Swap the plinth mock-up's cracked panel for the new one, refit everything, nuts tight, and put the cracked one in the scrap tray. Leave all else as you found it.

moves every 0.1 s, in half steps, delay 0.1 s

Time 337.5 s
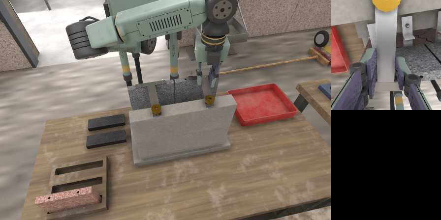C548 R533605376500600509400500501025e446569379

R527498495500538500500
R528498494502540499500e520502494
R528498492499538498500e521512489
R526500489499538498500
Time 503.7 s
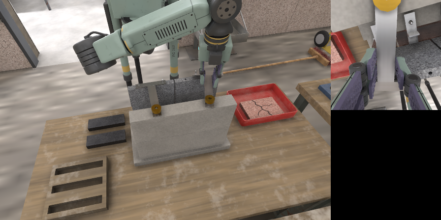C548 R534605376501600510400500505025e450578374

R478498498500470500500e482492509
R486498499500480500500e485486510
R493498499500488500500e492492506
hold
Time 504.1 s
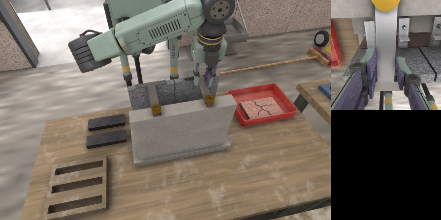C548 R529605375499600510401500484025e446577375

hold
hold
R500500500498500501500
R500502500496500500500
R498504501495500498500
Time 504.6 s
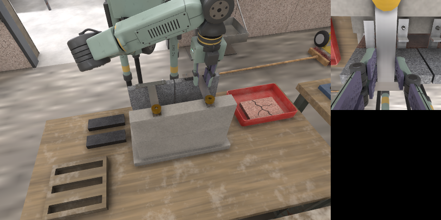C548 R529605375498600509402500482025e446576376

R498504501493500499500
R498506501492500498500
R501506502490500498500
R501508502492500498500
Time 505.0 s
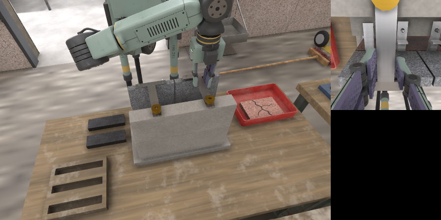C548 R528606376499600504402500482025e444576376

R501506502
R500504500497500499500
hold
hold
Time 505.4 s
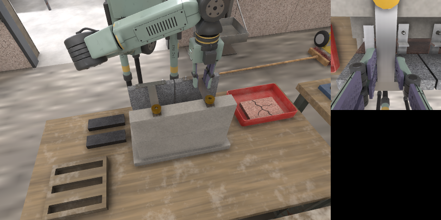C548 R529607376500600501402500482025e443576377

R500502500498500501515
hold
hold
hold
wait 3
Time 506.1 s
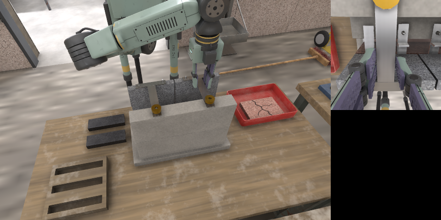C548 R529607376500600500402500482030e443576377

R500500500
R500496500
R500476500
R501456497500498500500
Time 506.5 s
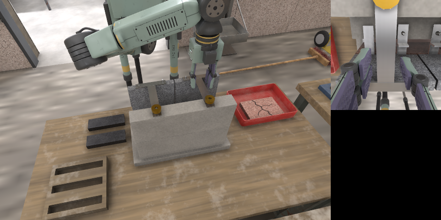C548 R529607376500600500402500482041e443576377

R503456485500486500500
R505472468500472500500
R512488437500464500500e525512487
R516498415500464500500e524496494
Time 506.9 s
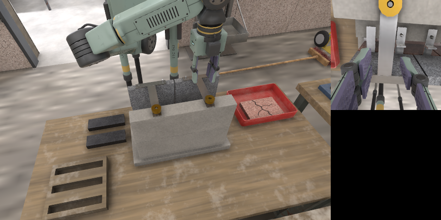C548 R529599373500600500404500472041e446574376

R514502416500464500500e525494496
R511500431498464501500e523502492
R506500460498464501500e518512491
R503500485497466499500e508510494
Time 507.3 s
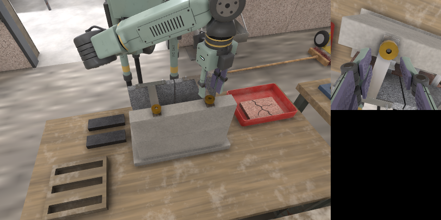C548 R532599357500600501414500448041e452575375

R501502497499478498500
R500500500500492500500
hold
hold
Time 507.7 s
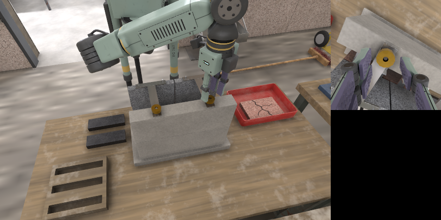C548 R532599355500600500424500435041e453576374

hold
R498514501
R498526501
R500528500e488506499
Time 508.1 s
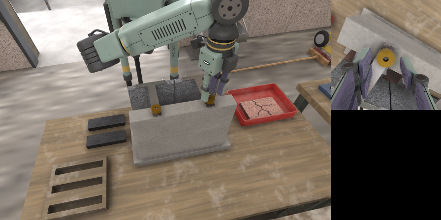C548 R533600355500600500424500435041e453577374

R500522500e488496504
R500514500
hold
hold
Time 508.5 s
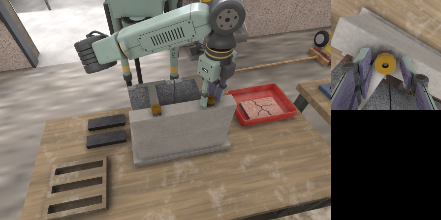C548 R532605355500600500424500435041e451577374

R500500500500500500460
hold
hold
hold
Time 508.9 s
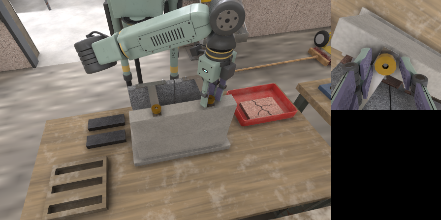C548 R532605355500600500424500435036e451577374

hold
hold
hold
hold
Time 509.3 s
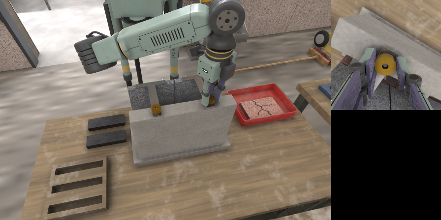C548 R532605355500600500424500435027e451577374

hold
hold
R501498502500542500500
R501498502500586500500
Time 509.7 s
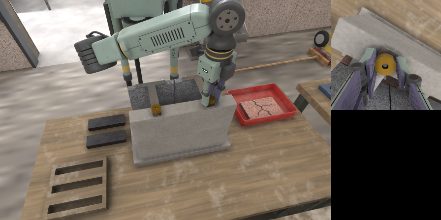C548 R532605355500600500424500435027e451577374

R500500500500608500500
R500500500500608500500
R500498500500610500500
R500498500500608500500e497482511
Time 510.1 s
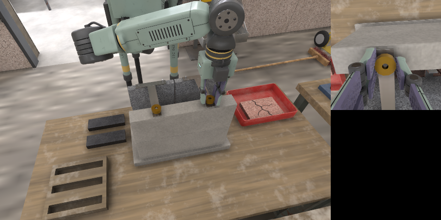C548 R532605355500600500400500497027e449571377

R502498499498608501500e498492505
R502498499498612501500e500500500
R502498499500608500500e501504497
R499498498500608500500e500500500
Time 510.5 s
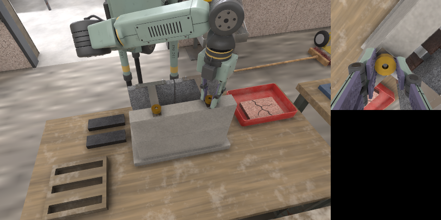C548 R532605355500600500427500569027e449568379

R499498498498608501500e500500500
R499498498498608501500e499496503
R499498498500610500500e501504497
R499498498500610500500e499496503
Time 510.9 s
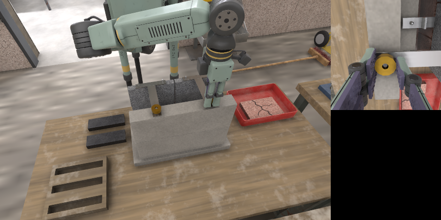C548 R533605355500600500496500600027e449569379

R499498498498612501500e500502500
R499498498498608501500
R499498498500608500500e500500500
R497498499500612500500e499502498
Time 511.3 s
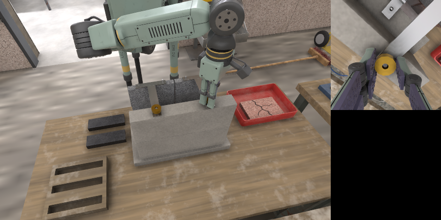C548 R533605355500600500567500575027e449568379

R497498499500610500500e500508496
R497498499500608500500e499496503
R498498501500608500500e500498500
R498498501500610500500e499494503
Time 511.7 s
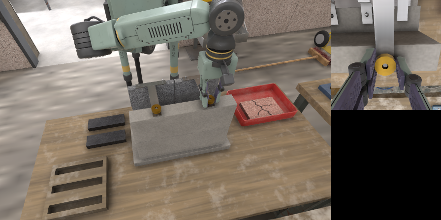C548 R533605355500600500600500506027e449569379

R498498501500610500500e500500500
R498498501500608500500e501504497
R498498501500610500500e500500500
R498498501500606500500
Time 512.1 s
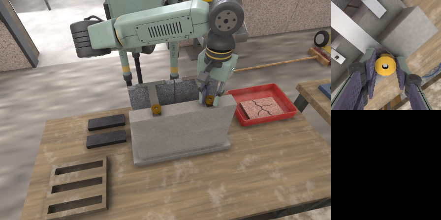C548 R533605355500600500575500434027e449569379

R498498501500586500500
R498498501500562500510
R498498501500532500500
hold
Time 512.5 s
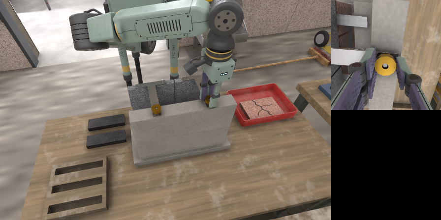C548 R532605355500600500523500403028e448564381

hold
R502502499500492500500
R501500502500456500500e503524485
R501500502500418500500
